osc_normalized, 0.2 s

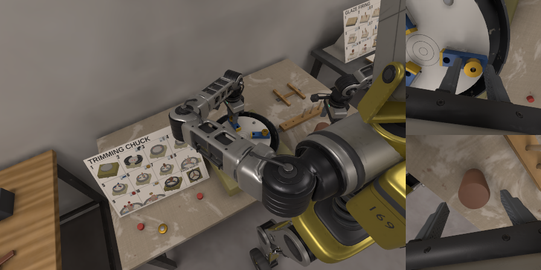R 292 -261 132, 0 0 -100, 87 -49 0, 84. L 486 88 180, 0 0 -100, 100 -4 0, 37. Base. Camera -45 385 895, 57 -16 -80, -42 -90 -12

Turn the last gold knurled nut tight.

[0.000, 0.000, 0.000, 0.000, 0.000, 0.000, -0.53, -0.002, 0.008, 0.000, 0.000, 0.000, 0.322, 1.00, 0.000, 0.000, 0.000]
